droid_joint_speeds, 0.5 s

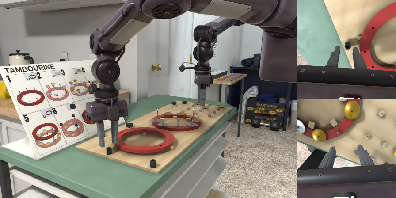R joints 106 38 -116 121 -69 3 141, 386 -134 87, 0 0 -100, 50 -87 0, 51. L joints 101 58 -119 91 -70 5 98, 492 356 52, 0 0 -100, -42 -91 0, 30. Torso joints 768. Base. Camera 24 887 334, 51 -83 -22, -85 -52 0

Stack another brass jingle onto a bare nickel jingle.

[0.17, 0.62, -0.24, -0.13, -0.04, 0.02, -0.76, 0.54, 0.00, 0.00, 0.00, 0.00, 0.00, 0.00, 0.00, 0.73, 0.000, 0.000, 0.000, 0.000]
